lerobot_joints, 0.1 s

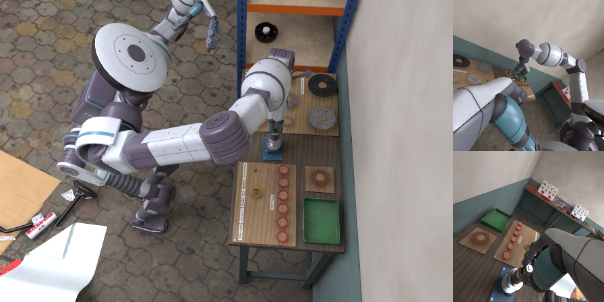R joints 162 9 -115 100 118 -105 172, 637 31 981, 0 1 -100, -8 -100 -1, 10, tips 21 40 153, 34 72 155, 9 68 155. L joints 34 55 59 141 141 -87 73, 296 269 1151, -40 -86 -32, -92 35 19, 119, tips 21 14 152, 30 -130 154, 6 -130 154. Torso joints 275. Base. Camera 604 -827 2341, -9 47 -88, 99 14 -2
{"right_j1.pos": 161.6, "right_j2.pos": 8.9, "right_j3.pos": -115.2, "right_j4.pos": 99.9, "right_j5.pos": 118.0, "right_j6.pos": -105.0, "right_j7.pos": 171.6, "right_grip.pos": 8, "right_thumb_x.pos": 20.5, "right_thumb_y.pos": 39.8, "right_thumb_z.pos": 152.9, "right_index_x.pos": 33.8, "right_index_y.pos": 72.1, "right_index_z.pos": 155.0, "right_middle_x.pos": 8.8, "right_middle_y.pos": 67.9, "right_middle_z.pos": 154.7, "left_j1.pos": 34.5, "left_j2.pos": 54.5, "left_j3.pos": 59.5, "left_j4.pos": 141.4, "left_j5.pos": 141.3, "left_j6.pos": -87.3, "left_j7.pos": 73.2, "left_grip.pos": 100, "left_thumb_x.pos": 21.4, "left_thumb_y.pos": 13.6, "left_thumb_z.pos": 151.9, "left_index_x.pos": 29.9, "left_index_y.pos": -129.7, "left_index_z.pos": 153.6, "left_middle_x.pos": 5.8, "left_middle_y.pos": -130.2, "left_middle_z.pos": 154.5, "t1.pos": 275.0, "forward.pos": 0.0, "left.pos": 0.0, "turn_left.pos": 0.0}

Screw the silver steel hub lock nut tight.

{"right_j1.pos": 161.8, "right_j2.pos": 9.9, "right_j3.pos": -114.2, "right_j4.pos": 102.7, "right_j5.pos": 112.6, "right_j6.pos": -104.0, "right_j7.pos": 164.5, "right_grip.pos": 14, "right_thumb_x.pos": 20.5, "right_thumb_y.pos": 35.3, "right_thumb_z.pos": 152.9, "right_index_x.pos": 33.8, "right_index_y.pos": 78.1, "right_index_z.pos": 154.5, "right_middle_x.pos": 8.8, "right_middle_y.pos": 74.4, "right_middle_z.pos": 154.2, "left_j1.pos": 34.5, "left_j2.pos": 54.5, "left_j3.pos": 59.4, "left_j4.pos": 141.4, "left_j5.pos": 141.2, "left_j6.pos": -87.3, "left_j7.pos": 73.1, "left_grip.pos": 100, "left_thumb_x.pos": 21.3, "left_thumb_y.pos": 13.5, "left_thumb_z.pos": 151.9, "left_index_x.pos": 30.0, "left_index_y.pos": -129.6, "left_index_z.pos": 153.6, "left_middle_x.pos": 5.8, "left_middle_y.pos": -130.1, "left_middle_z.pos": 154.5, "t1.pos": 275.0, "forward.pos": 0.0, "left.pos": 0.0, "turn_left.pos": 0.0}
